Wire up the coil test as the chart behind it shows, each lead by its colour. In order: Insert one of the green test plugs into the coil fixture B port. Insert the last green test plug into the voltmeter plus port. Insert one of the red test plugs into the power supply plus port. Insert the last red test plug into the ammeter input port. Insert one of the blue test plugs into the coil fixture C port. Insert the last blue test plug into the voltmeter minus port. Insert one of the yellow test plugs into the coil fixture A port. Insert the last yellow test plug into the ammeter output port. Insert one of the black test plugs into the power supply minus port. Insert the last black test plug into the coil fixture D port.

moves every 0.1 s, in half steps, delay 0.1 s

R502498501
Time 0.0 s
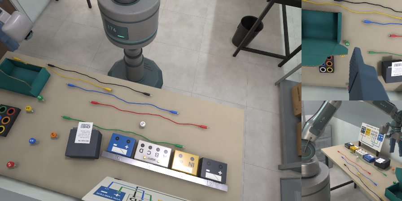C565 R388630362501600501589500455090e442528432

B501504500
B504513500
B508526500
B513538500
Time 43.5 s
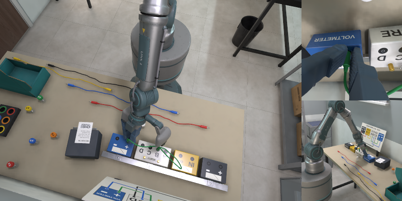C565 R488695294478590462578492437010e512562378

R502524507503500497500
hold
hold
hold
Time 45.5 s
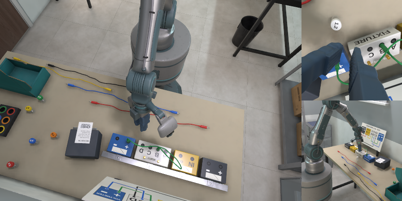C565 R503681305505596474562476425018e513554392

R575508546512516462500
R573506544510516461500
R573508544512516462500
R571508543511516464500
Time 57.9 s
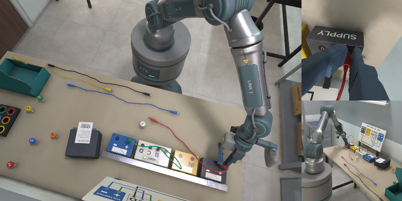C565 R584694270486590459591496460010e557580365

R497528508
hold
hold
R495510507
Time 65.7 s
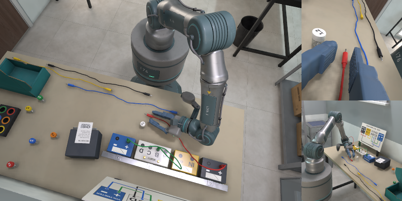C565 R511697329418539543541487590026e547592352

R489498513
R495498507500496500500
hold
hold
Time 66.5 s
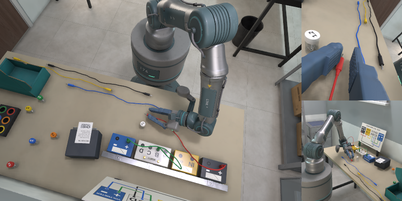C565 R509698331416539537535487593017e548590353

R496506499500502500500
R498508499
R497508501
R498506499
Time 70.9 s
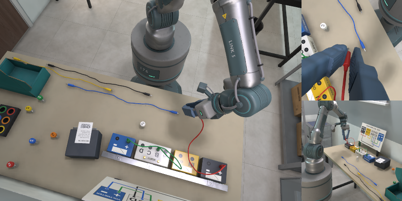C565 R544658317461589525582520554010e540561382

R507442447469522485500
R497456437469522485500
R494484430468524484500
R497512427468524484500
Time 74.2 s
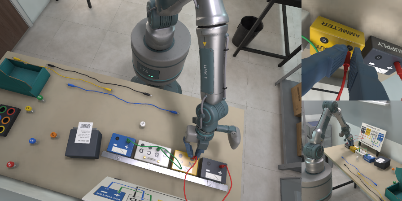C565 R555691278498591459599495484010e538567372

R499508502
R499506504
R499504504
hold
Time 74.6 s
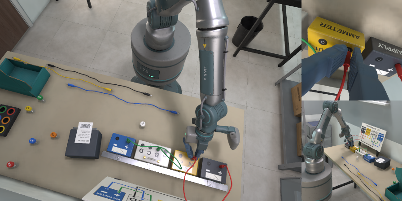C565 R555693278498591458599495484010e538568372

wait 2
R499502504
R501508504
R500510506
R500512506
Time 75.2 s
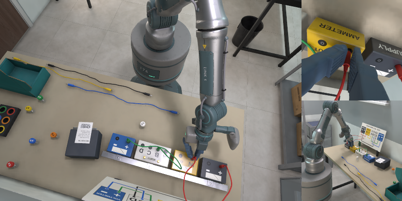C565 R555693278498591458599494484010e538568371

R498514506
R498518506
R498518506
R499518508503500499500
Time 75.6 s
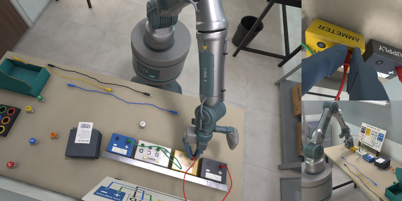C565 R555695278498591458599495484010e538569370

R499520508
hold
hold
R497508508
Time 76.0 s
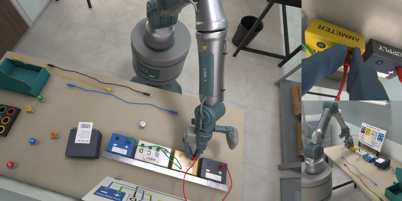C565 R555695278498590457599494484010e538569370

R497498508504500499510
R497496508503500499508
hold
hold
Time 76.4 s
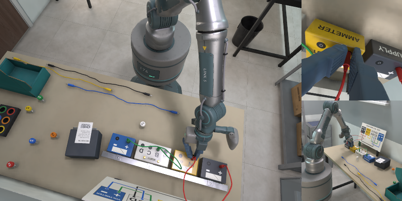C565 R555695278499591458599494484011e538568371

R498494506
R501486504
R501476504503502499500
R501460503505506493500
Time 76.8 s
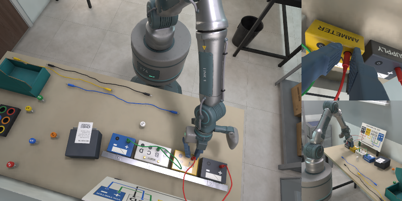C565 R555694278499591458599494484018e538568371

R502452507511512487500
R500446517516516478500
R500450528520518473500
R496462539521520472500
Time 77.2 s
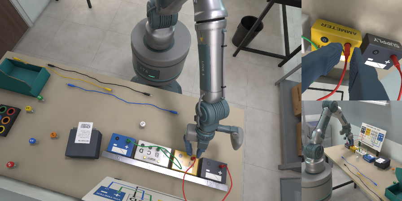C565 R555685280505594466596485475018e534564376

R495474547521520472500
R491484554521520472500
R490490556522520470520
R488492555522520470500
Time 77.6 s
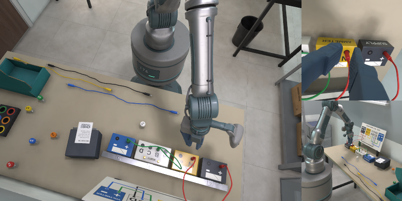C565 R554680288518596477588474461018e530561379

R489494553521520472500
R489496553521520472500
R488498555523520472500
R486496555523520472500
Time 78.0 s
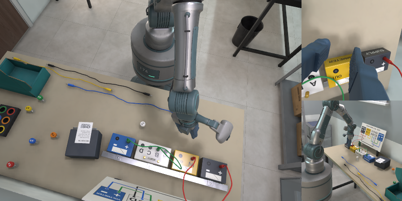C565 R552679300538592488573463442038e523559382

R486498555523520472500
R487500553521520472500
R487502553521520472500
R486502555521520472500
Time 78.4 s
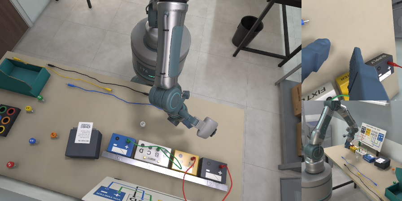C565 R550679309552585495558460429038e519559383

R484504554523520472500
R483506551523520472500
R484508550521520472500
R482512549521520472500
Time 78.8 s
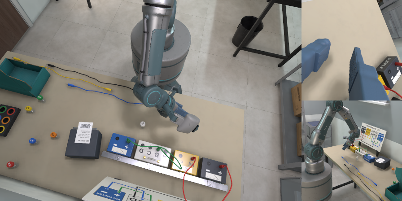C565 R546680320569572498536464414038e511560381

R480516548521518472500
R479526539521518472500
R481536527521520472500
R488544515523520472500
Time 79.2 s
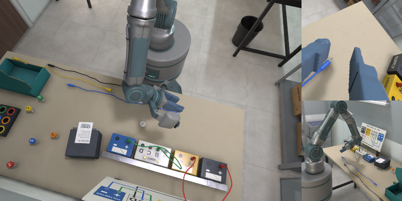C565 R543684328580559497519470407038e504564377

R493548506523518472500
R497544501517516476500
R497536501513514481500
R499524502508508490500
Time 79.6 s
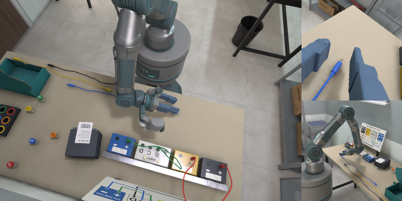C565 R541694329590542493500484401038e493578364

R501516503
hold
hold
R499498502
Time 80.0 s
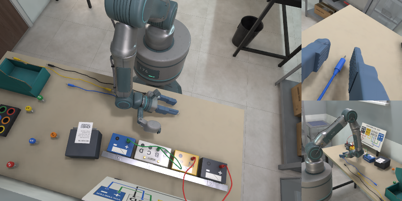C565 R541697329591540492497486401038e492581362

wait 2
R501500503500500500484
R501504503
R501506503
R499508502
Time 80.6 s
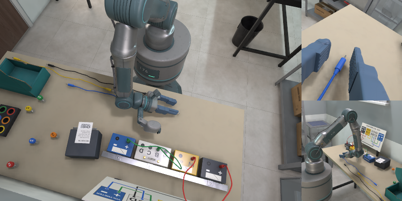C565 R541698329591540492497486401030e492581361

R501506503
R501506503
R501506504
R501508504
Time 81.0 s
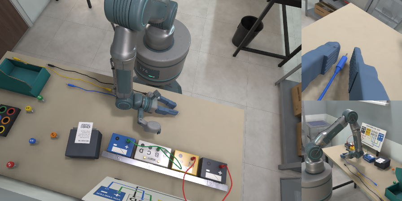C565 R541700330591540492497486401022e492583360

R499508502
R499510502
R499510502
R501510503
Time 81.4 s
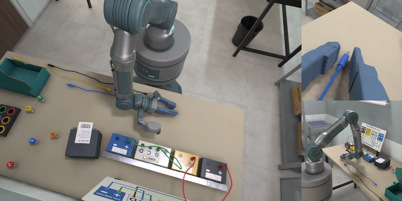C565 R541702330591540492497486401022e491584359

R501508503
R499510502
R499498502
hold
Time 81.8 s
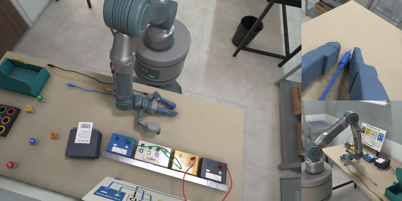C565 R541703330592539492497487401021e490586358

hold
hold
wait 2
R501502503499500502495
R501504504499500502485
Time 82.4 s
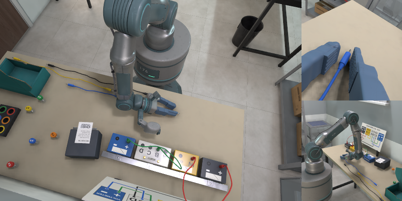C565 R541703330591540492497487401022e491585358

R501506504
hold
R499504502
hold
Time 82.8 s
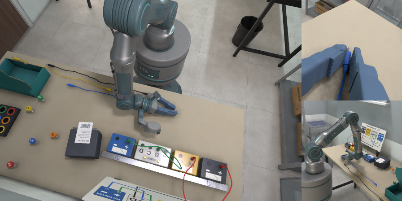C565 R541704330591540492497486401010e491586358

R499504502500500500497
R499504502500500500497
R499504502500500500497
hold
hold
R499504502499500502500
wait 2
R499494502
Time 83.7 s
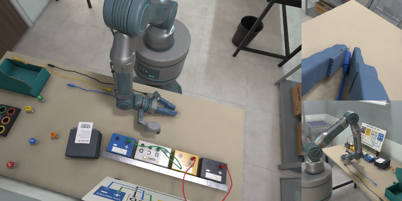C565 R541704330591540492497486401010e490586358

R499480502499500502500
R500460506495496509500
R497446514489492517500
R488442526486488527500
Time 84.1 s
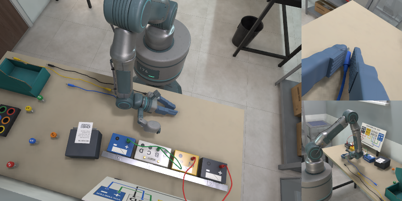C565 R541699331590544492500484401010e493578364

R481446534485486531500
R474448531483484534500
R471448521483484534500
R469446508483484534500
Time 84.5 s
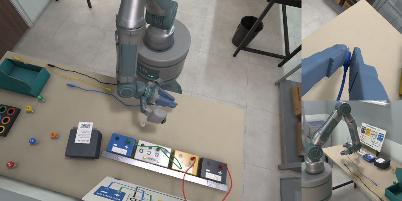C565 R537690336581559494511475404010e499565377

R470446495483484534500
R469446486483484534500
R468448482483484534500
R470450478483484534500
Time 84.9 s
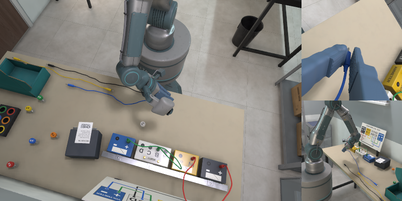C565 R530678335563578494531468410010e509552397

R470452472483484534500
R470456466483484534500
R471462462483484534500
R472470456481486535500
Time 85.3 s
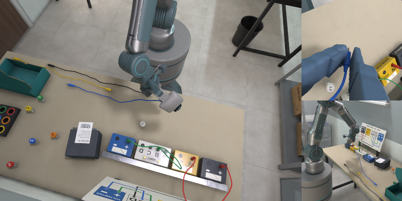C565 R525670330546588491547468418010e514550405

R474478450481486535500
R477492447481484534500
R480506444483484534500
R483518443481484534500
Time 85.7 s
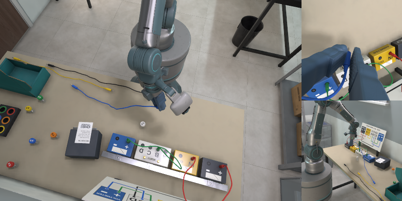C565 R519666318522596482565472429010e517549406

R486524444481486535500
R490528445481486535500
R491532448481486535500
R489536449481484534500
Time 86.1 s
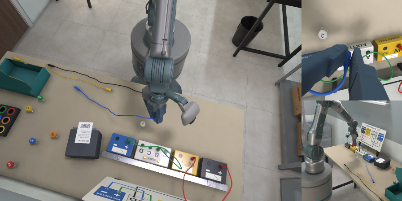C565 R516671308504596473576480438010e519550401

R487540453482484532500
R486542457485486529500
R487544459487490523500
R486536463491494514500
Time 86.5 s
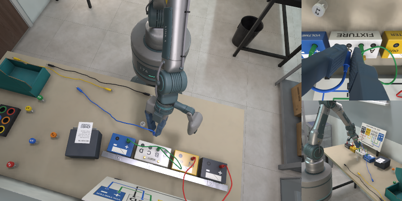C565 R514679297486591462585491449010e522554392

R488526470
R489512477
R492506486
R496502494
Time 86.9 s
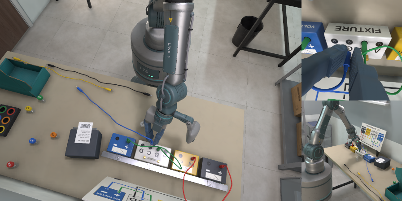C565 R512685290482589458587495451010e522558383

hold
hold
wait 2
R499500502
R499504502
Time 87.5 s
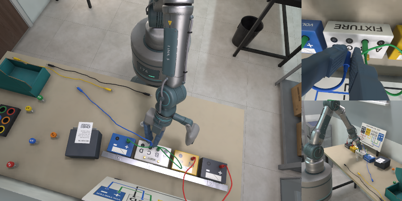C565 R512686289482589458587495451010e522559382

R499508504
R499508504502500501500
R499508504
R499506502
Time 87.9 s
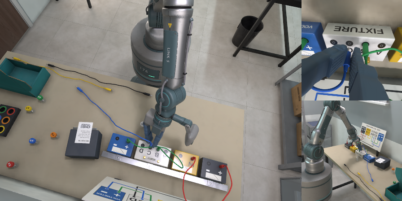C565 R511688289482589458587495451010e522560381

R499508504
R499508504
R497508501
R498508499
